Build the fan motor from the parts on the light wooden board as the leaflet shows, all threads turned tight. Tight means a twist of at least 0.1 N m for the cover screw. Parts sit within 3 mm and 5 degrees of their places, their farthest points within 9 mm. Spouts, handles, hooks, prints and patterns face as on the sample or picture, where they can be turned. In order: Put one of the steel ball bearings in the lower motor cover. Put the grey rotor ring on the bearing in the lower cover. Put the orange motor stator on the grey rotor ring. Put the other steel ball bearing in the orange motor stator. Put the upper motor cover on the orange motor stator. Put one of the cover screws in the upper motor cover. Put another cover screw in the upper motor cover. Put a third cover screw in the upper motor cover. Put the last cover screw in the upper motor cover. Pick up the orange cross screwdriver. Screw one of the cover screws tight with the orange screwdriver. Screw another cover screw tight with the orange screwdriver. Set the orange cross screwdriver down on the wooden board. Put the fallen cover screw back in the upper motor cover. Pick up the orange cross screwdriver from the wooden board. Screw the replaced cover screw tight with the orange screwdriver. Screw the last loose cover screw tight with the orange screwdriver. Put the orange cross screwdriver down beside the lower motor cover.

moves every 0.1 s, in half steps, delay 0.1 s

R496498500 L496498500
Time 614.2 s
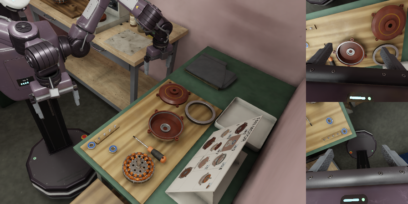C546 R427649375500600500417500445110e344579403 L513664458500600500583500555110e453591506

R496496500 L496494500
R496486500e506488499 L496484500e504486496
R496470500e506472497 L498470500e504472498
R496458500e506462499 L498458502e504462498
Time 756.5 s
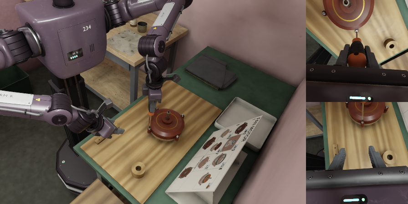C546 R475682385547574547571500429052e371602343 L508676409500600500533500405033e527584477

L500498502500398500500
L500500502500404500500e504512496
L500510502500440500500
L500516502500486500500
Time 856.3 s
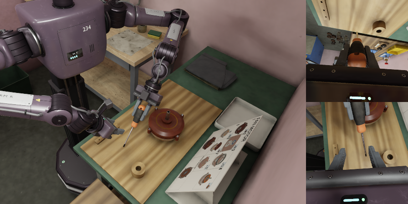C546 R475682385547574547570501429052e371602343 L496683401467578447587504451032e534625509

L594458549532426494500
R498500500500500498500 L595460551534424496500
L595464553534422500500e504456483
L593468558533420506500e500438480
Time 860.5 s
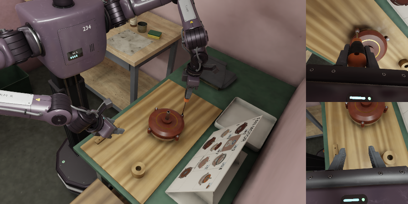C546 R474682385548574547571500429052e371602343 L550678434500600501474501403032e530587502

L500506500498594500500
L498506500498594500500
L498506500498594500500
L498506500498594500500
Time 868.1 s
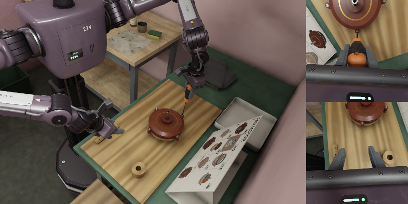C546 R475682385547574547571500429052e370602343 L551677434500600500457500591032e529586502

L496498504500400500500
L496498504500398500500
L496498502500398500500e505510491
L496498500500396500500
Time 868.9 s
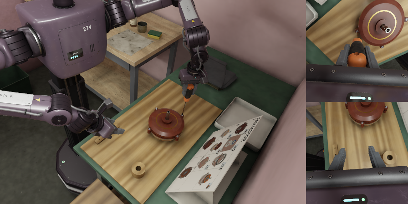C546 R475682385548574547571500429052e370602343 L550677434500600500405500470032e532592505

L496498500500396500500e499492490
L496498500500398500500
L496498500500398500500
L496498502500396500500e499496490
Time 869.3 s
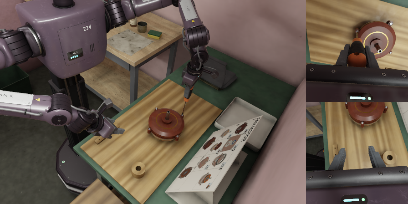C546 R475682385548574547571500429052e370602343 L550677434500600500464500407032e532593504

L498498500500396500500
L498496498500398500500e501502490
L496498500500398500500e500498486
L498498500500396500500e499492488
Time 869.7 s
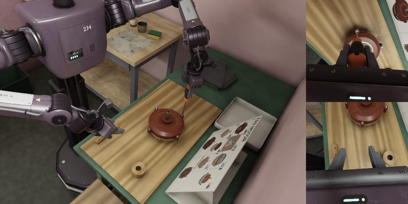C546 R475682385548574547571500429052e370602343 L550677434500600500532500405032e532592504

L498498500500396500500
L498498500500398500500
L498498502500398500500e499496490
L500498502500396500500e497488490
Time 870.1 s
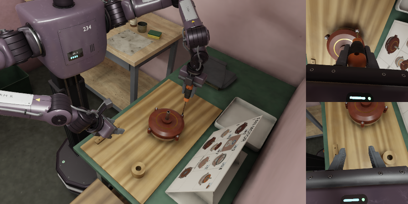C546 R475682385548574547571500429052e370602343 L550677433500600500594500465032e532592504

L500498500500396500500
L498500500500404500500
L498508500500442500500
L498514500500488500500
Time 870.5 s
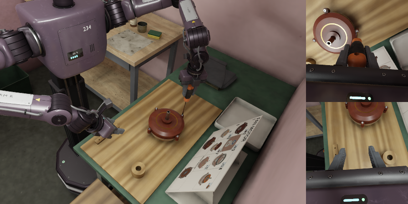C546 R475682385548574547571500429052e370602343 L550677433500600500593500536032e532594503

L498510502500542500500e499494492
L496508502500584500500e497488494
L498508502500600500500e497490492
L498508502500604500500e497490492
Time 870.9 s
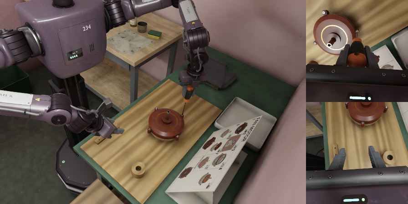C546 R474682385548574547571500429052e371602343 L550678433500600500600500499032e532591503

L498508502500606500500e497492494
L498508504498606500500
L498506504498606500500
L498506504498606500500
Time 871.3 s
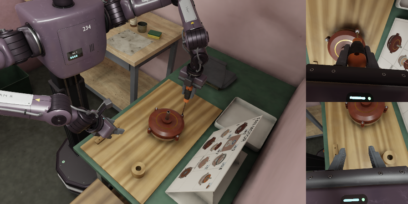C546 R474682385548574547571500429052e371602343 L550678433499600500569501428032e531589502

L496506502500606498500
L496506502500604498500
L500506504498606500500e495486493
L498506504498606500500e498494496
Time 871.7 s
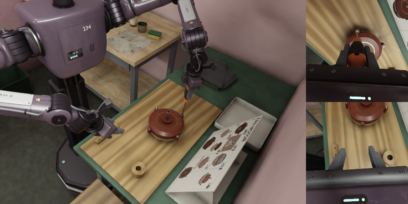C546 R474682385548574547571500429052e371602343 L549678434500600501498501400032e530587502

L500506502498606500500
L500506504498606500500
L500506502498604500500e504510498
L498506500500606500500
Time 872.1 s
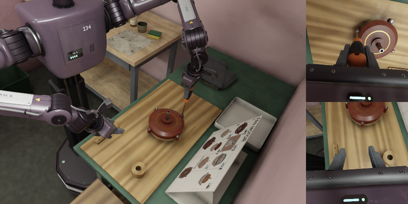C546 R474682385548574547571500429052e371602343 L550678434500600500427500432032e530587502

L498506502498606500500
L498506502498606500500e504506500
L498506502498606500500
L500506502498604502500
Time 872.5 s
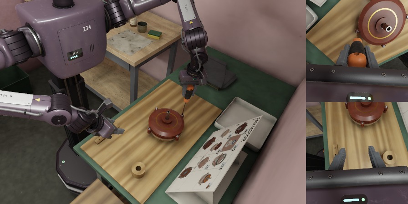C546 R474682385548574547571500429052e371602343 L550678434500600501400500504032e530586502

L498506500500604500500e499500492
L498506498500606500500e505512495
L496506500500606500500
L500506502498598502500
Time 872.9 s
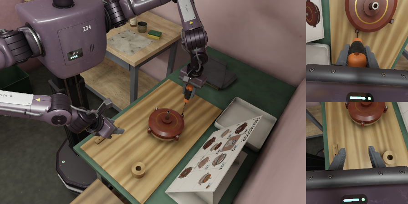C546 R474682385548574547571500429052e371602343 L550679434501600501433500574032e530586502

L500506502498562502500
L498506502
L496506500500506500500
hold
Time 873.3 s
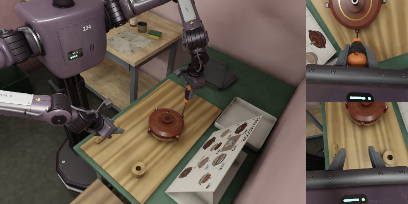C546 R474682385548574547571500429052e371602343 L550679434500600500463500593032e529586501

L498504502
L498498502
L498490504498494500500
L498488504498456500500
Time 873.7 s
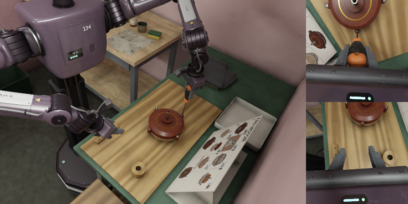C546 R475682385548574547571500429052e371602343 L550679433500600501464499593032e529586501

L496492502500416500500
L495498505500400500500
L496500504500398500500
L498498502500398500500e503508494
